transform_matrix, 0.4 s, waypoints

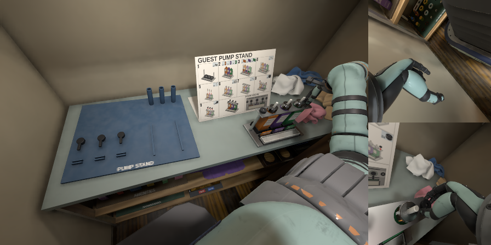R 227 -782 978, 0 1 -100, 35 -94 -1, 19, tips 12 23 104, 21 55 105, 5 56 105. L 24 326 527, -48 23 -85, -86 5 50, 39, tips 13 -4 104, 12 -75 105, 6 -36 62. Base. Head -31 46. Camera 108 -44 1391, 52 -36 -77, -52 -85 5
right matrix: 0.936 0.351 0.001 0.227 0.351 -0.936 0.011 -0.782 0.005 -0.010 -1.000 0.978; gripper: 0.019; thumb: 0.012 0.023 0.104; index: 0.021 0.055 0.105; middle: 0.005 0.056 0.105
left matrix: -0.156 -0.863 -0.481 0.024 -0.972 0.046 0.233 0.326 -0.179 0.503 -0.846 0.527; gripper: 0.039; thumb: 0.013 -0.004 0.104; index: 0.012 -0.075 0.105; middle: 0.006 -0.036 0.062
base: 0.000 0.000 0.000
head: -0.548 0.803

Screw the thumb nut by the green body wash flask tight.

right matrix: 0.850 -0.526 0.001 0.227 -0.526 -0.850 0.006 -0.782 -0.002 -0.006 -1.000 0.978; gripper: 0.004; thumb: 0.015 0.038 0.100; index: 0.019 0.046 0.103; middle: 0.004 0.048 0.103
left matrix: -0.156 -0.864 -0.479 0.024 -0.971 0.046 0.234 0.326 -0.180 0.502 -0.846 0.527
